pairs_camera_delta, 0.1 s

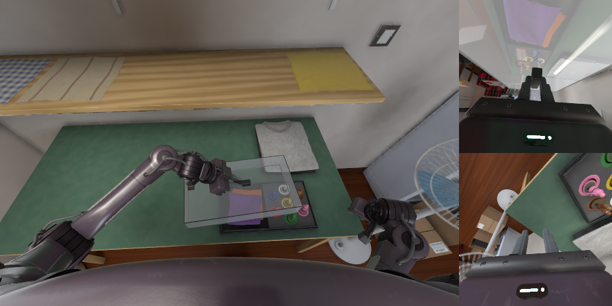R 467 221 671, 19 32 93, -82 -47 33, 31. L 30 109 666, 70 33 63, -14 -81 57, 18. Base. Head 0 54. Camera 821, 0 -58 -82

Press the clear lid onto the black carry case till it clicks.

R: position x=+0 y=+0 z=+0 | L: position x=+52 y=+3 z=-5 rotation rx=+0.3 ry=+1.4 rz=+1.7 grip=-18 | base forward=+0 left=+0 turn_left=+0.0 | head pan=+0.2 tilt=+0.0
